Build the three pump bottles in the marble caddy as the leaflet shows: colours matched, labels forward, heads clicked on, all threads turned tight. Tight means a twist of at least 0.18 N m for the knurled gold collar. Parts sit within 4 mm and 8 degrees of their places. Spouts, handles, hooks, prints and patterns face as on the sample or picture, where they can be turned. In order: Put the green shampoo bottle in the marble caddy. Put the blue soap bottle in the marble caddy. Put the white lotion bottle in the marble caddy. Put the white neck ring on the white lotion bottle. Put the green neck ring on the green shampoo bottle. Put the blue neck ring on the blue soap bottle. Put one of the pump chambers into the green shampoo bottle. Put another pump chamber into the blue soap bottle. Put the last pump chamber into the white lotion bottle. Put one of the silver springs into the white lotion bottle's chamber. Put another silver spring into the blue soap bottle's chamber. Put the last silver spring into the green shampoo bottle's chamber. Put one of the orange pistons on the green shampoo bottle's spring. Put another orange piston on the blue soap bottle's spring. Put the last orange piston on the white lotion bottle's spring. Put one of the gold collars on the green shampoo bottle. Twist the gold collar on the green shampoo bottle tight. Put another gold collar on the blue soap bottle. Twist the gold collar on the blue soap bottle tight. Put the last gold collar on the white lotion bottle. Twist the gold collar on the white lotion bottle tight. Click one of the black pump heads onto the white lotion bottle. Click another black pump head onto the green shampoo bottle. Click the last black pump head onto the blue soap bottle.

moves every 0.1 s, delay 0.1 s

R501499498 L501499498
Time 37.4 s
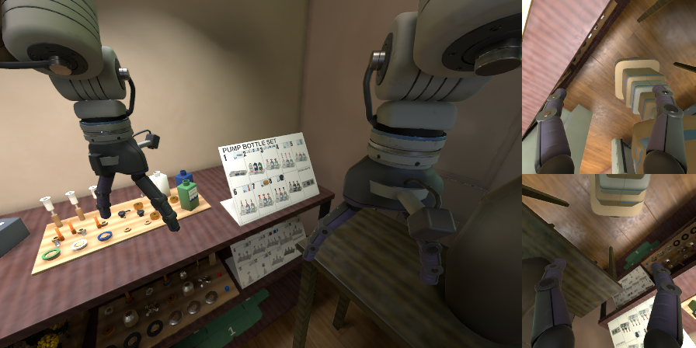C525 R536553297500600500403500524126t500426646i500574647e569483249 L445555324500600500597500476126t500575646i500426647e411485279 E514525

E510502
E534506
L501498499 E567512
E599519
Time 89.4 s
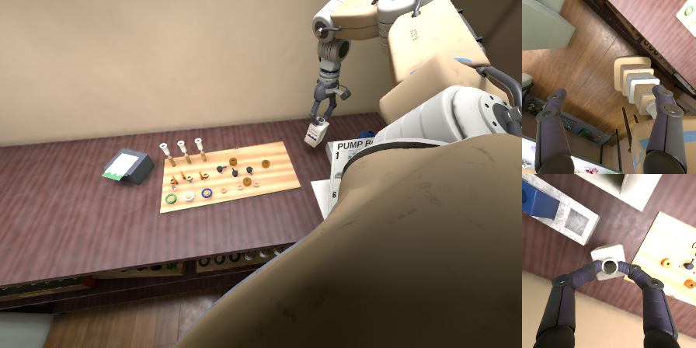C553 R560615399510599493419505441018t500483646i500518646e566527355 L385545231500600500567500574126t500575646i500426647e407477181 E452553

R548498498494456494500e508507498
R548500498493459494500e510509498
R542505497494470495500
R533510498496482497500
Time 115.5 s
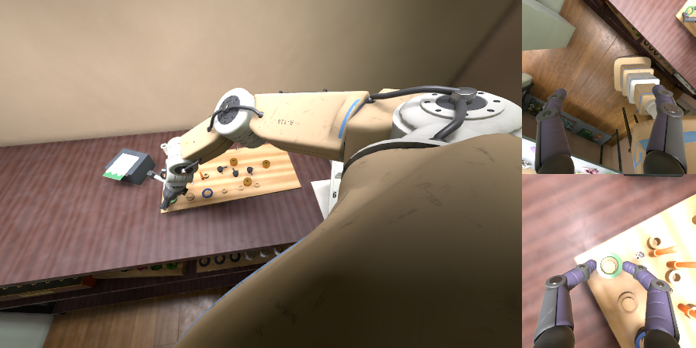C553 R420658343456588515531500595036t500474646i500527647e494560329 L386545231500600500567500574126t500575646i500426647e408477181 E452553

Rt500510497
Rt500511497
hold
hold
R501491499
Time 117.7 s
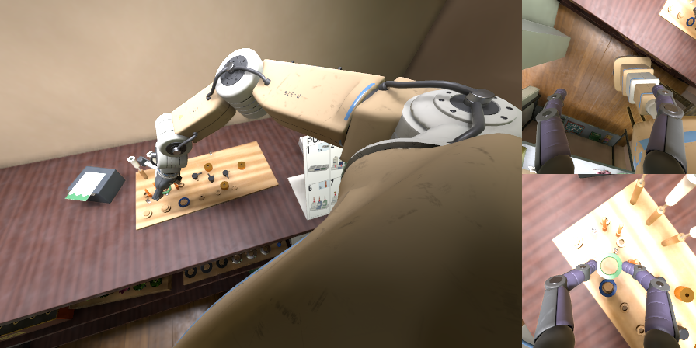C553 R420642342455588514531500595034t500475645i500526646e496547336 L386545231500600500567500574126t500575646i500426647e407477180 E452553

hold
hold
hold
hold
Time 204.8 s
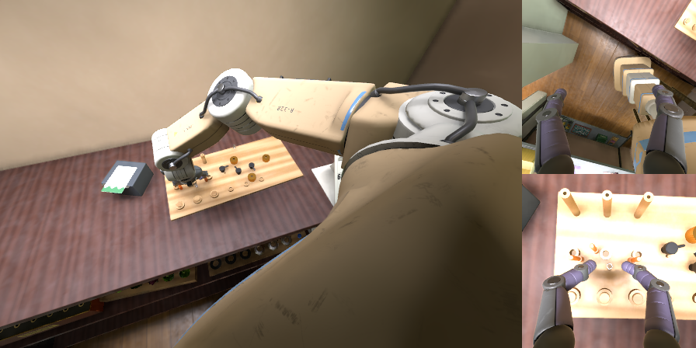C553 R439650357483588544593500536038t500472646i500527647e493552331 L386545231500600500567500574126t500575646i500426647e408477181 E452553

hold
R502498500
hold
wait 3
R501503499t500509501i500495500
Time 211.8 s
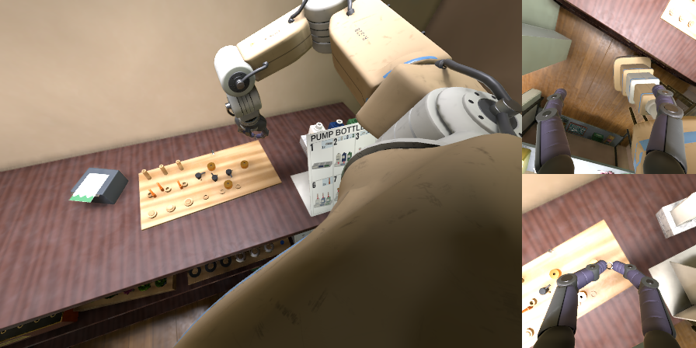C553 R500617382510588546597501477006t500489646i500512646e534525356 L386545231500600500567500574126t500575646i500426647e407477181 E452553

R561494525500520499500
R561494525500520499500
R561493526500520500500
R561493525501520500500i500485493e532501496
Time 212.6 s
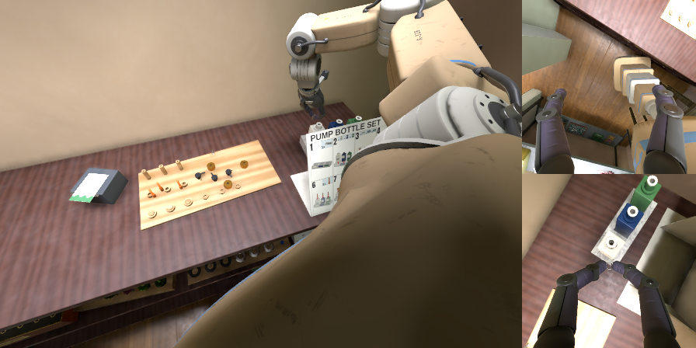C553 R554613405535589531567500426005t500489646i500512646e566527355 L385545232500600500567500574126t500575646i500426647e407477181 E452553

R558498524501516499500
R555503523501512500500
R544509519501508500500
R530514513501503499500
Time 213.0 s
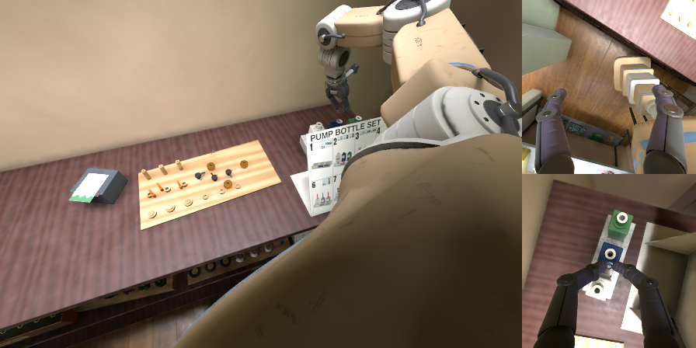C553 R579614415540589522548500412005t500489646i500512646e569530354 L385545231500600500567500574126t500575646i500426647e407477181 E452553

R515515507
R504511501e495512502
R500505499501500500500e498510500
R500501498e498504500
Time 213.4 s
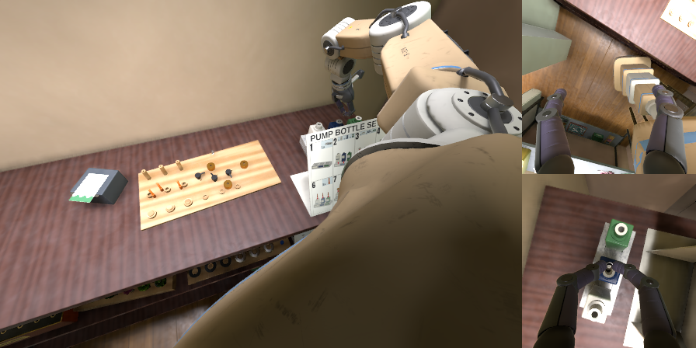C553 R585620418541588522547500412005t500489646i500512646e567536355 L385545231500600500567500574126t500575646i500426647e407477180 E452553

hold
hold
hold
hold
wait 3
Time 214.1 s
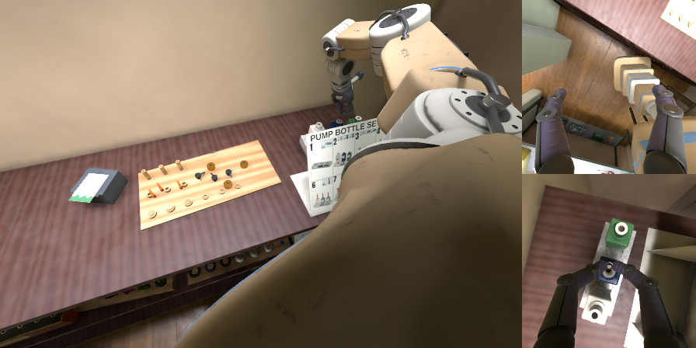C553 R585621418541588522547500412005t500489646i500512646e567536355 L385545231500600500567500574126t500575646i500426647e407477181 E452553

R499497497
R499497496
hold
hold
R500498498
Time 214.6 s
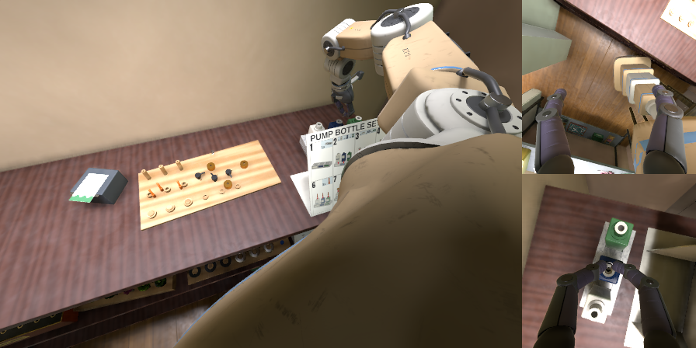C553 R584620418541588522547500412005t500489646i500512646e567536355 L385545231500600500567500574126t500575646i500426647e407477181 E452553

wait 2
R497501496
R495503495
R495505496
R496506496
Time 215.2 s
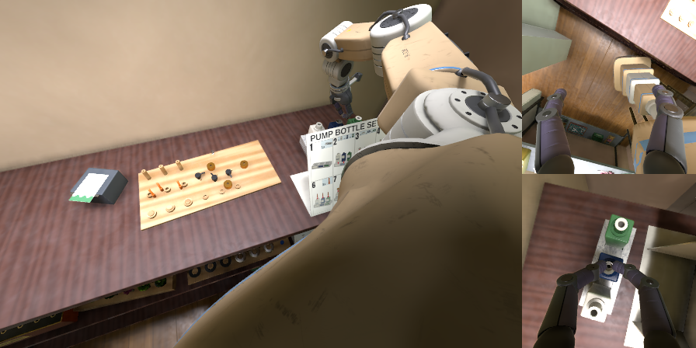C553 R583622417541588522547500412005t500489646i500512646e567536355 L385545231500600500567500574126t500575646i500426647e407477181 E452553

R497506496
R498506497
R500506498
R500504498
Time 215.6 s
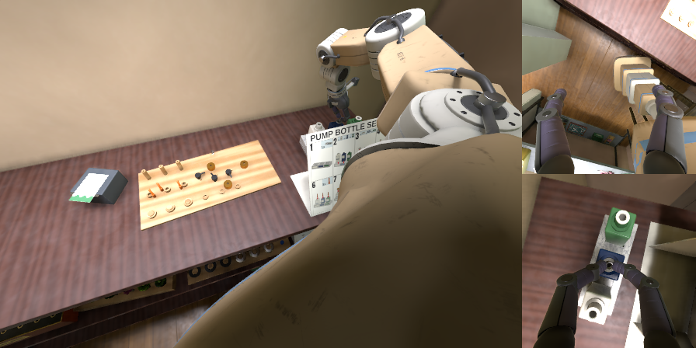C553 R582626416541588522547500412005t500489646i500512646e566538355 L385545231500600500567500574126t500575646i500426647e407477181 E452553

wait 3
Rt500505498i500492497
Rt500501500i500499500
Rt500498500i500502500
Rt500496500i500504500
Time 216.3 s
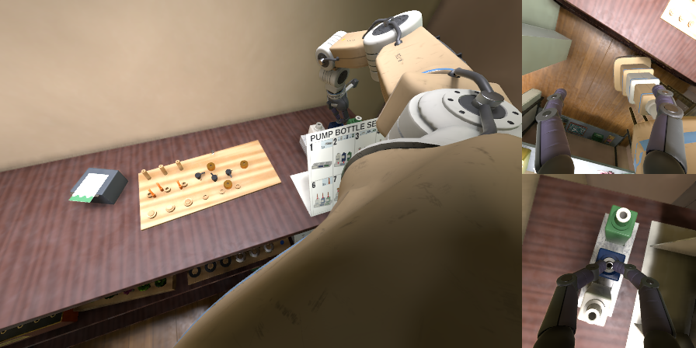C553 R582627416541588522547500412007t500489646i500512647e566539355 L385545231500600500567500574126t500575646i500426647e407477181 E452553

hold
hold
Rt500498500
hold
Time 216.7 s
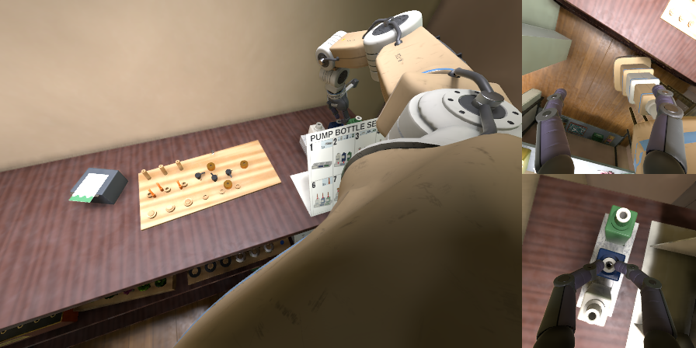C553 R582627416541588522547500412014t500485646i500516647e566539355 L385545231500600500567500574126t500575646i500426647e407477181 E452553

hold
Rt500499500
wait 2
R499489498t500489500i500511500
R494480498
R476479495500497501500
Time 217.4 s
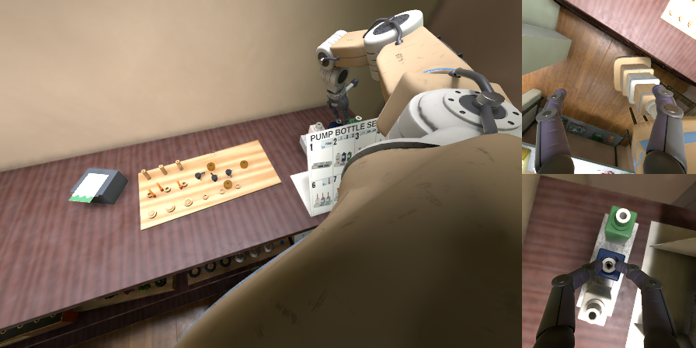C553 R582625416541588522547500412020t500481646i500518647e566538355 L385545231500600500567500574126t500575646i500426647e407477180 E452553

R457482492499494501500
R443489490498487503500
R434497490497479505500
R433503489497474506500
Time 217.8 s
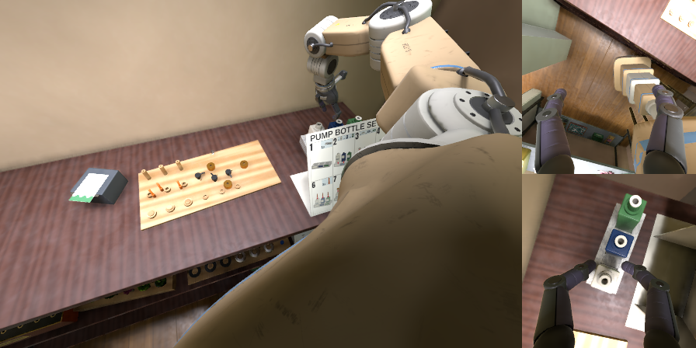C553 R565619414537590525556500417038t500472646i500527647e565534356 L385545231500600500567500574126t500575646i500426647e407477181 E452553

R432504488497471506500
R433505488499471505500
R432506489501470505500
R432506489502470505500
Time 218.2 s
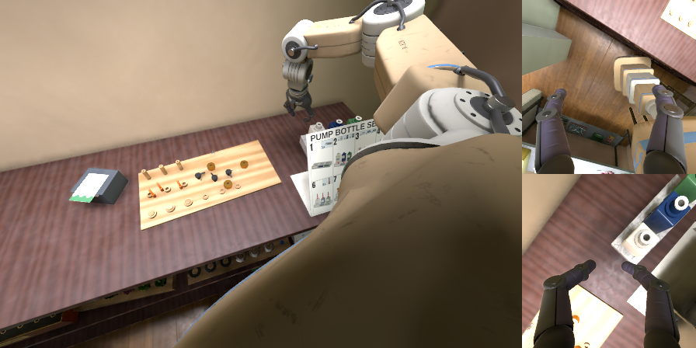C553 R535621410518593533584503446038t500472646i500527647e560533357 L385545231500600500567500574126t500575646i500426647e407477181 E452553

R433505489504471504500e477501503
R434505489506471503500e474500502
R434505489507471503500
R433507489509471503500
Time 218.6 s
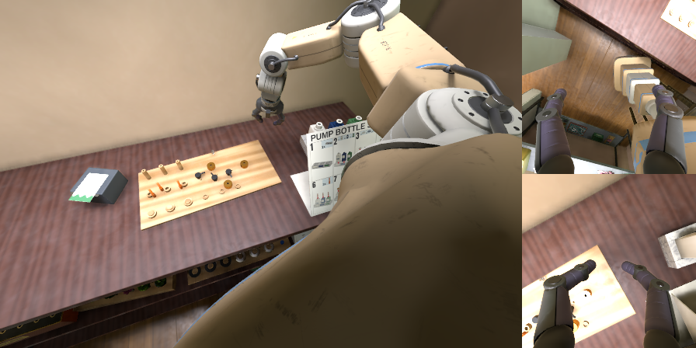C553 R505624407497591542599509488038t500472646i500527647e551533358 L385545231500600500567500574126t500575646i500426647e407477181 E452553

R434510489511472502500
R434513490513473501500
R435518490514474501500
R441525491513477500500
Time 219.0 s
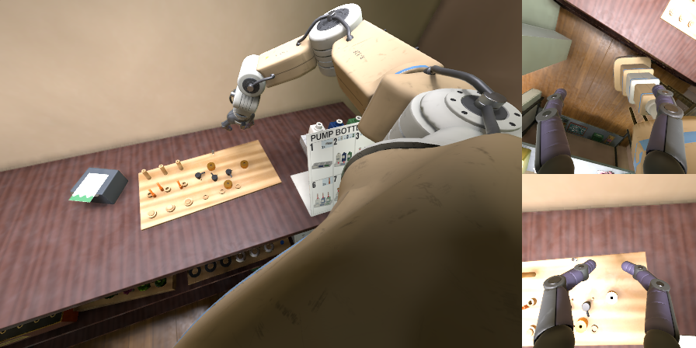C553 R475629403476584549594509532038t500472646i500527647e537538357 L386545231500600500567500574126t500575646i500426647e407477181 E452553

R447530492512480500500e461535484
R462533494509487501500e469539482
R479533496506493501500
R492525499
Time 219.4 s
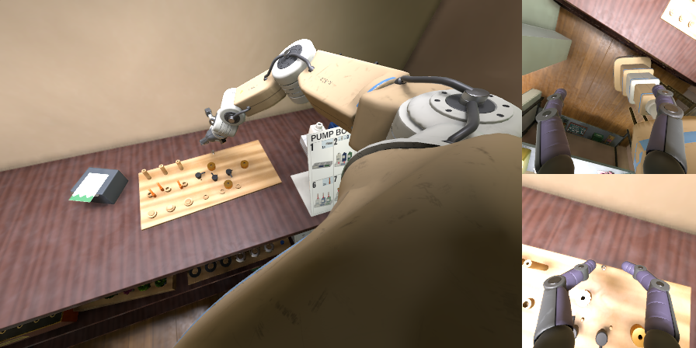C553 R453642400462576553582501557038t500472646i500527647e521551351 L386545231500600500567500574126t500575646i500426647e408477181 E452553

R499516500
R501507500
hold
hold
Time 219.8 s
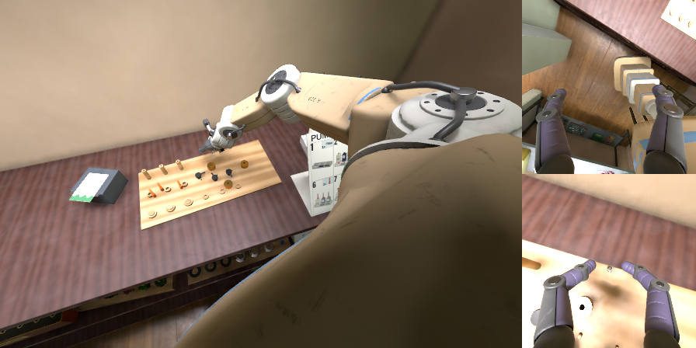C553 R450650400460574554580500560038t500472646i500527647e517559347 L386545231500600500567500574126t500575646i500426647e408477180 E452553

R502498499
hold
hold
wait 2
R501498500
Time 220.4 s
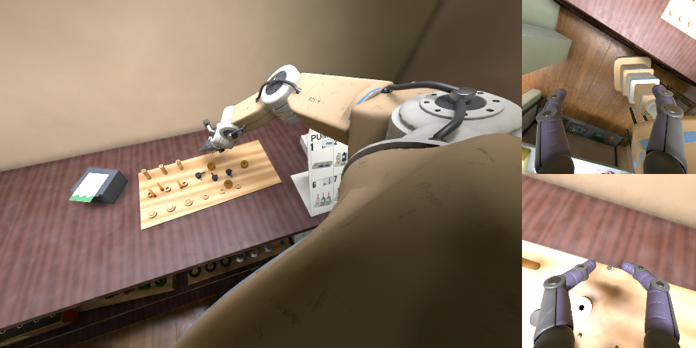C553 R450650400460574554580500559038t500472646i500527647e517559347 L386545231500600500567500574126t500575646i500426647e408477181 E452553

R502499501
hold
hold
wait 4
R501502498t500505500i500495500
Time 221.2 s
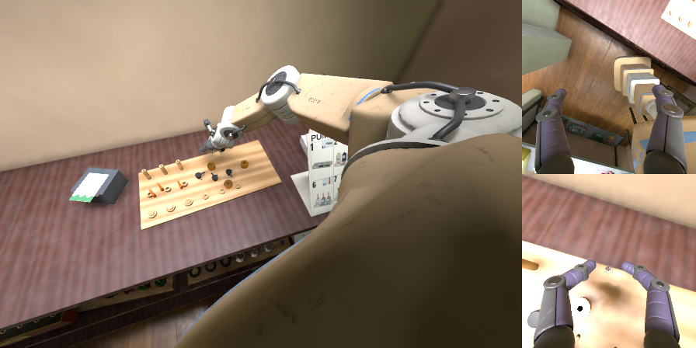C553 R450650400460574554580500559038t500472646i500527647e517559347 L386545231500600500567500574126t500575646i500426647e408477181 E452553

R500507498
R500512499t500505500i500495500
R500513499t500505500i500495500
R501510498t500505500i500495500
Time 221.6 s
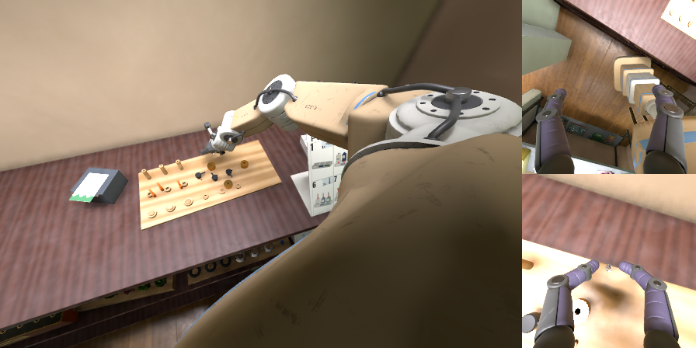C553 R450655400460574554580500559028t500477646i500522647e516562345 L386545231500600500567500574126t500575646i500426647e408477181 E452553

R502506499t500503499i500496499
R501502498t500506498i500491497
R501499498t500502499i500497499
Rt500505499i500493498
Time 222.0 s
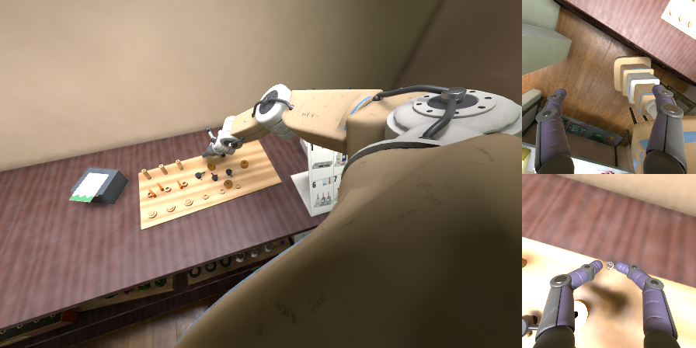C553 R450658400460574554580500559015t500483645i500515645e514566342 L386545231500600500567500574126t500575646i500426647e408477181 E452553

Rt500498501i500503501
Rt500502502i500499502
Rt500502501i500499502
Rt500504500
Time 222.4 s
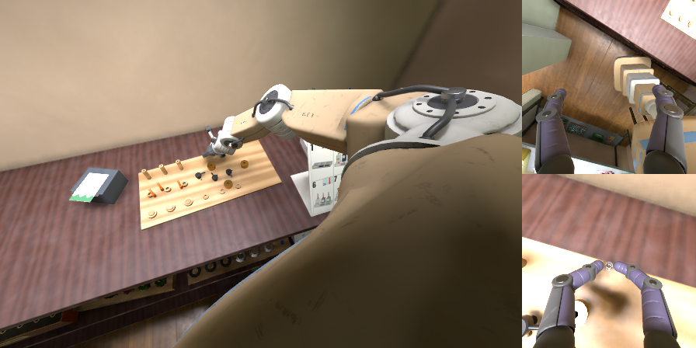C553 R450658400460574554580500559013t500484646i500515646e514566342 L386545231500600500567500574126t500575646i500426647e408477181 E452553

Rt500505500i500495500
Rt500505500i500495500
Rt500501500i500497499
Rt500504497i500491496
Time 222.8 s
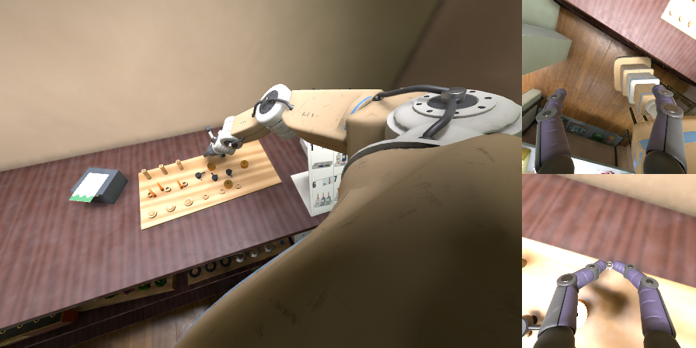C553 R450658400460574554580500559008t500488647i500513648e514566342 L386545231500600500567500574126t500575646i500426647e408477181 E452553

Rt500508495i500486493
Rt500509495i500486493
R501498499t500510496i500486494
hold
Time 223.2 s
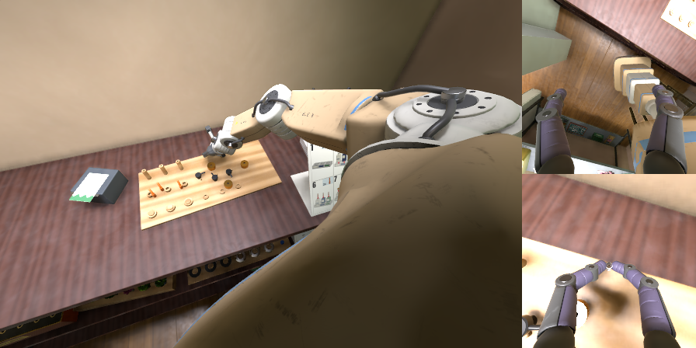C553 R450658400460574554580500559006t500488645i500511646e514566342 L386545231500600500567500574126t500575646i500426647e408477181 E452553

hold
R501489499
R503478499
R510464500500501500500
R519454502500503500500
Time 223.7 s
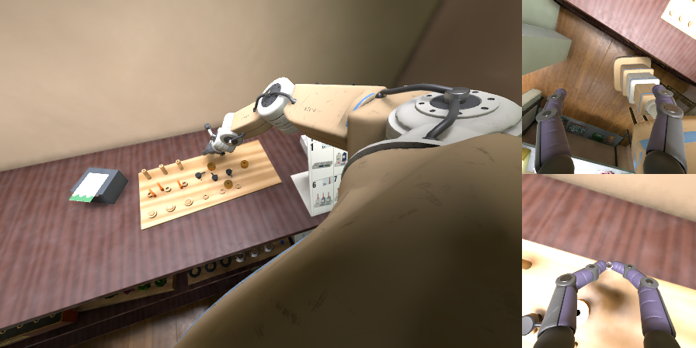C553 R450654400460574554580500559005t500489645i500511646e516562345 L386545231500600500567500574126t500575646i500426647e408477181 E452553

R534452504500508500500
R548456506499514500500
R556464507499519500500
R562470508500523500500
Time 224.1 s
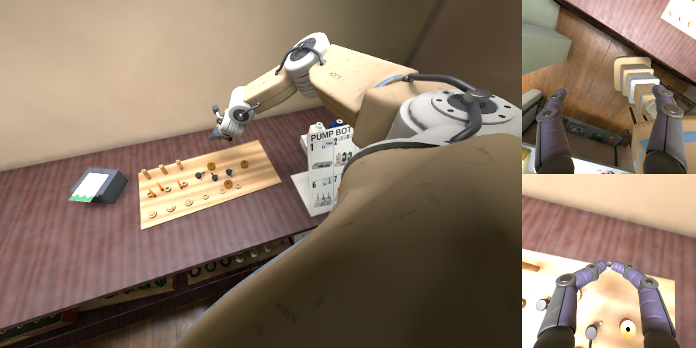C553 R464635402466574558587500550005t500489645i500511646e531546355 L386545231500600500567500574126t500575646i500426647e408477180 E452553

R566477509500525499500
R567482510500525499500
R568485510500525499500
R567488510500525499500
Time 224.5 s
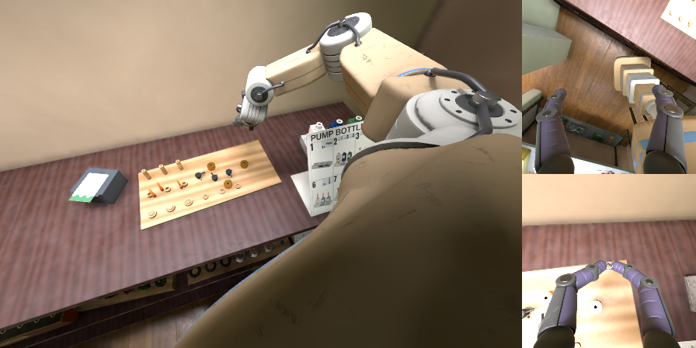C553 R491625406488574566598501517005t500489645i500511646e547540358 L386545231500600500567500574126t500575646i500426647e408477181 E452553

R569489510500525499500
R569490510500525499500
R569490510500525499500
R568490510500525499500e517495497
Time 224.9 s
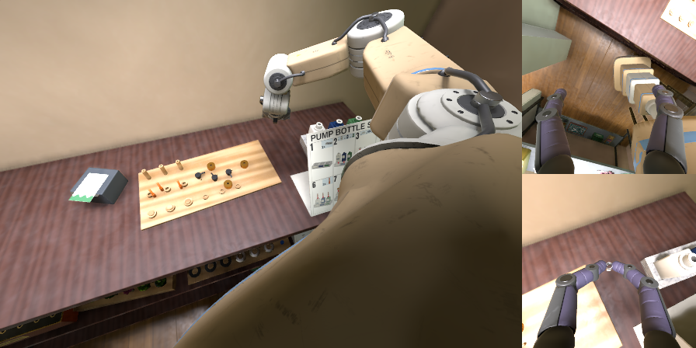C553 R521620410512574566598501482005t500489645i500511646e558538357 L386545232500600500567500574126t500575646i500426647e407477181 E452553

R569490510500525499500
R568490509500525500500
R566491509500524500500
R568490510500525499500
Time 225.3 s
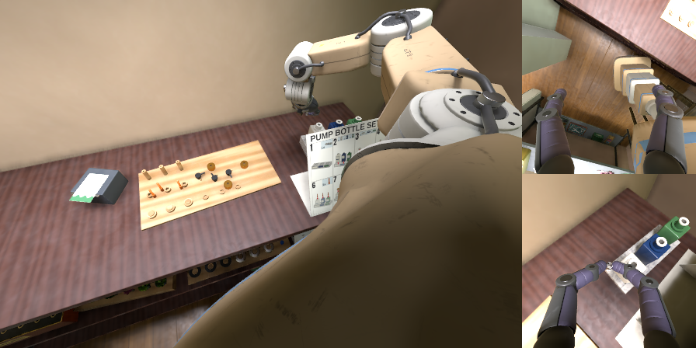C553 R550617415534575557586500448005t500489645i500511646e568537355 L385546232500600500567500574126t500575646i500426647e407477181 E452553

R567490510500524499500
R566491509501523499500
R566494509501520499500
R563498509501516499500
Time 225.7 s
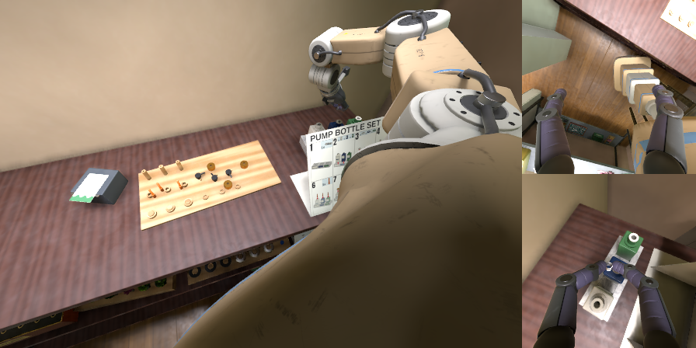C553 R580614419552575541562500421005t500489645i500511646e573537353 L385546232500600500567500574126t500575646i500426647e407477181 E452553

R551506507501510499500
R535513504501505500500
R519515502
R506511500
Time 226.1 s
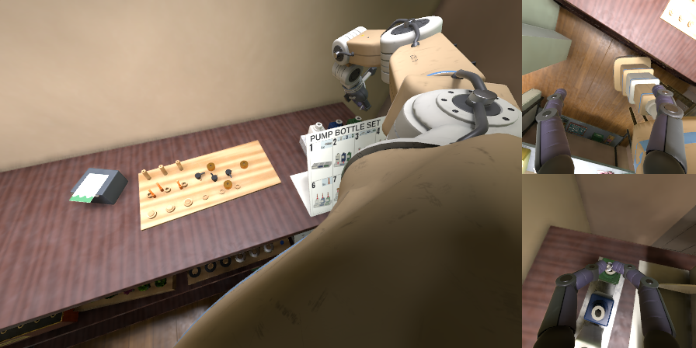C553 R603617422559575531547500412005t500489645i500511646e572540353 L385545231500600500567500574126t500575646i500426647e407477180 E452553

R501506499
hold
hold
hold
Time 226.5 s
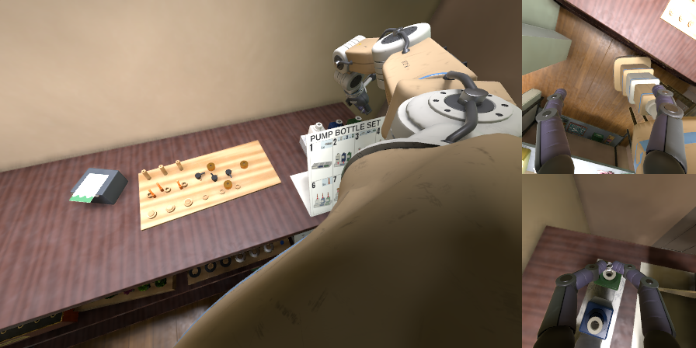C553 R604621423559574532547500412005t500489645i500511646e571543353 L385546231500600500567500574126t500575646i500426647e407477180 E452553

hold
hold
R499497497
hold
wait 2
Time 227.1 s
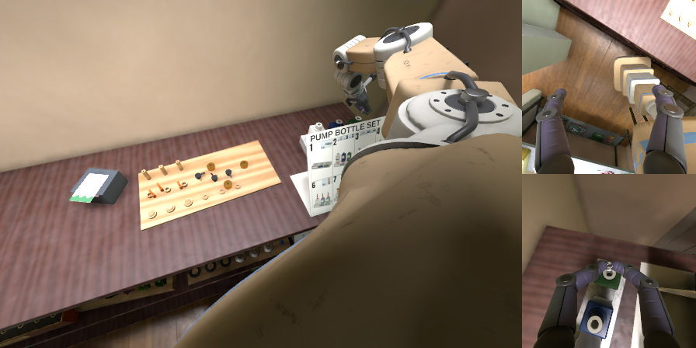C553 R604621422559574532547501412005t500489645i500511646e571542353 L385546231500600500567500574126t500575646i500426647e407477181 E452553

R499498498
hold
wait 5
R499501497
R498504496
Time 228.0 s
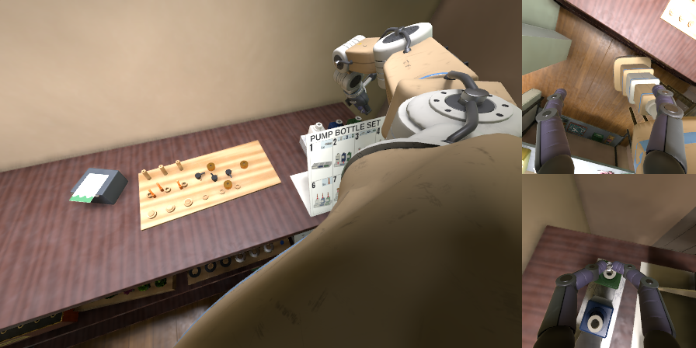C553 R604621422559574532547500412005t500489645i500511646e571542353 L385546231500600500567500574126t500575646i500426647e407477180 E452553

R498506496
R499507496
R500506497
R500506497
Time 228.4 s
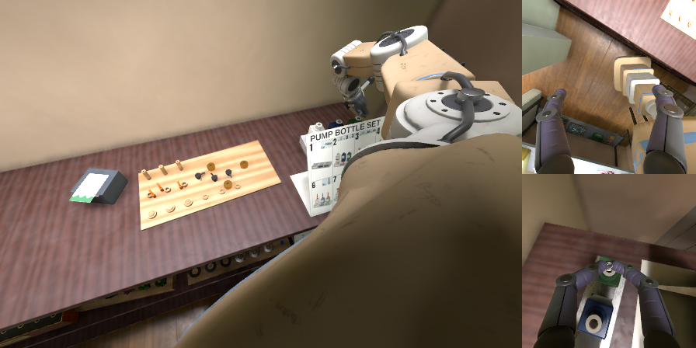C553 R603624422559574532547500412005t500489645i500511646e570544353 L385546231500600500567500574126t500575646i500426647e407477180 E452553

R500504498
R500503498
hold
hold
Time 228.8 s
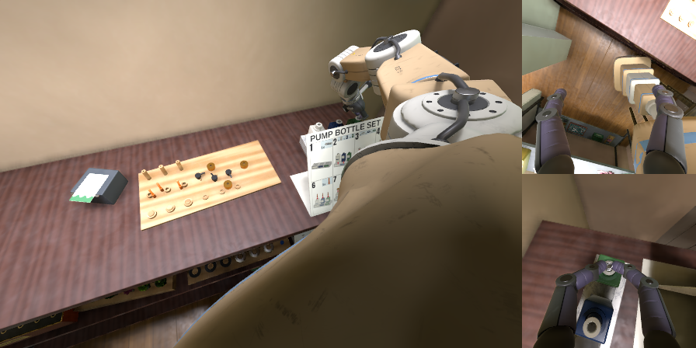C553 R603627421559574532547500412005t500489645i500511646e569546353 L385546231500600500567500574126t500575646i500426647e407477180 E452553

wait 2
Rt500507498i500489496
Rt500502499i500496499
Rt500499500i500501500
Rt500497500i500503500
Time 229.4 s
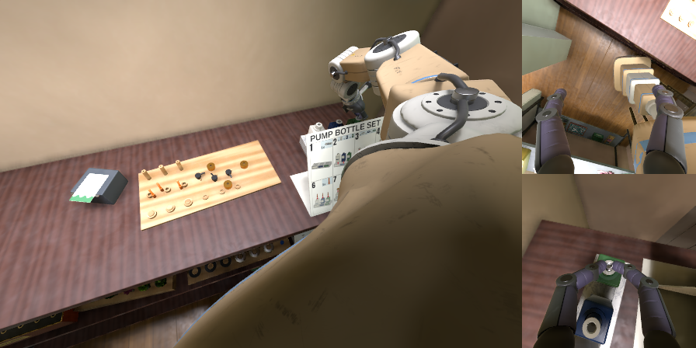C553 R603627421559574532547500412006t500488646i500512647e569546353 L385546231500600500567500574126t500575646i500426647e407477180 E452553

Rt500497500i500503500
hold
Ri500502500
Rt500499500
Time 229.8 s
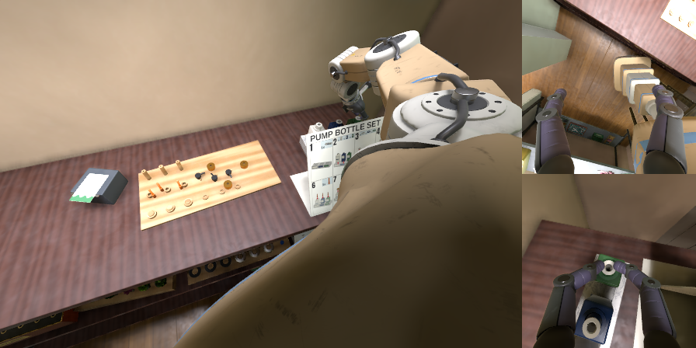C553 R603627421559574532547500412013t500485646i500514647e569546353 L385546231500600500567500574126t500575646i500426647e407477180 E452553

Rt500499500
Rt500499500i500501500
Rt500499500
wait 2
R499489498t500491500i500509500
R495480496
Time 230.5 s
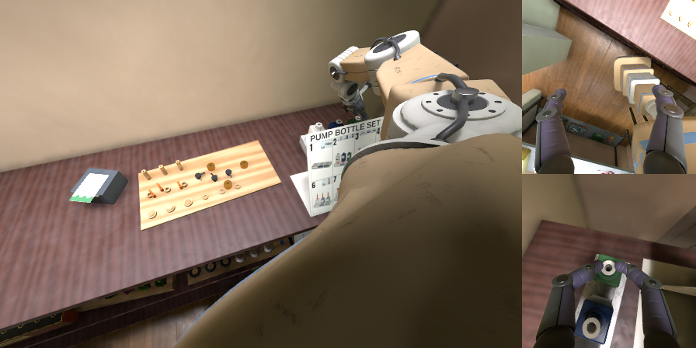C553 R603627421559574532547500412016t500483646i500516647e569546353 L385546231500600500567500574126t500575646i500426647e407477180 E452553

R480476490500499500500i500508500
R464475484500497500500t500497500
R451481479500493499500
R441488475499489499500e493493503
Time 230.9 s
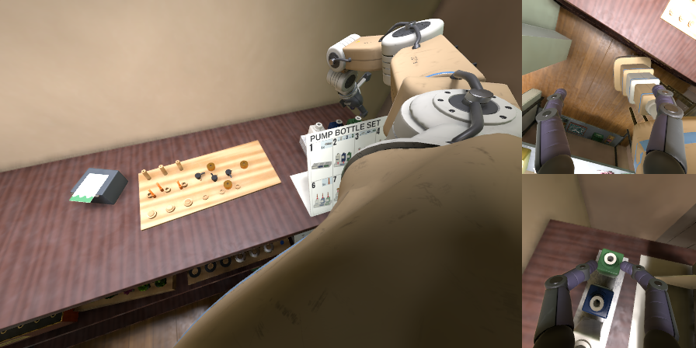C553 R595619418558575533549501413033t500475646i500525647e574540352 L385546231500600500567500574126t500575646i500426647e407477180 E452553

R437496474499486500500e489494506
R436500474500483500500e483495507
R436502473500481500500e474491509
R436502472499480500500e466487510
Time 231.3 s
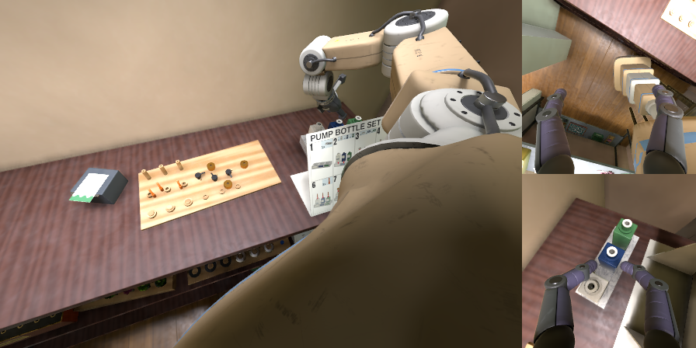C553 R568616409550574545567501425034t500474646i500525647e571537354 L385545232500600500567500574126t500575646i500426647e407477181 E452553

R438502472499480500500e461488509
R436502472499480500500e455490507
R437502473499480500500e452493505
R437502473499480500500e448492501
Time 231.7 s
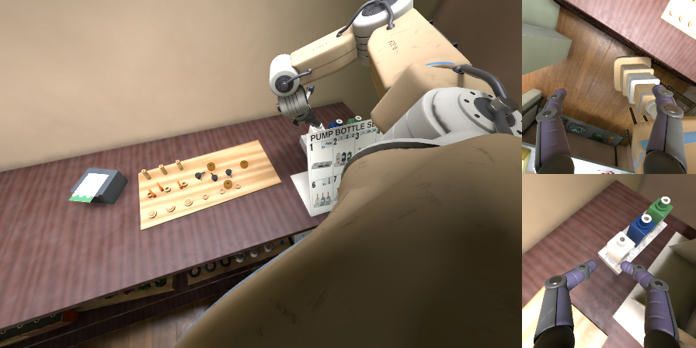C553 R540617398534574558586500449034t500474646i500525647e555531357 L385545232500600500567500574126t500575646i500426647e407477181 E452553

R437502473500480500500e445490496
R438502474500481500500e451496493
R438501474499480500500e455500491
R438502474499480500500e460502489
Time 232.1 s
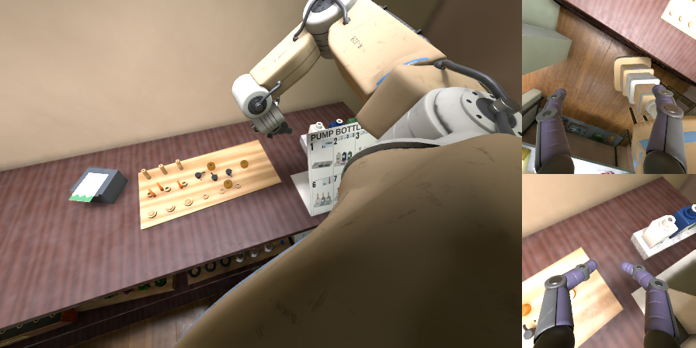C553 R512619388516574566597500476034t500474646i500525647e533528356 L386545231500600500567500574126t500575646i500426647e408477181 E452553

R439502475500480501500e462502487
R438502475500480501500e467503486
R438502474500479501500e470504486
R439502475500480500500e474507486
